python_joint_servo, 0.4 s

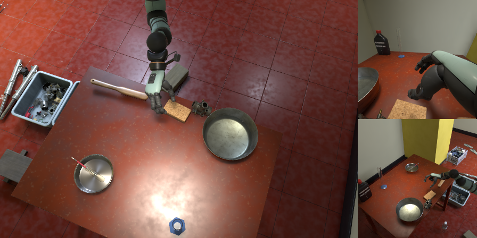R joints -31 12 117 20 -69 29, 512 279 138, 28 56 -78, 96 -20 20, 56, tips 15 11 124, 24 82 125, 5 82 126, -11 40 66, -27 38 59. Torso joints 153. Base. Camera 926 473 1087, -36 -13 -92, -35 93 1
arm.servo_j([-0.534, 0.209, 2.046, 0.347, -1.196, 0.503])
arm.gripper.move(0.056)
arm.move_thumb(0.015, 0.011, 0.124)
arm.move_index(0.024, 0.082, 0.125)
arm.move_middle(0.005, 0.082, 0.126)
arm.move_ring(-0.011, 0.040, 0.066)
arm.move_little(-0.027, 0.038, 0.059)
torso.move(0.153)
base.move(0.000, 0.000, 0.000)

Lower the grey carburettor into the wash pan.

arm.servo_j([-0.788, 0.144, 2.102, 0.693, -1.152, 0.383])
arm.move_middle(0.005, 0.083, 0.125)
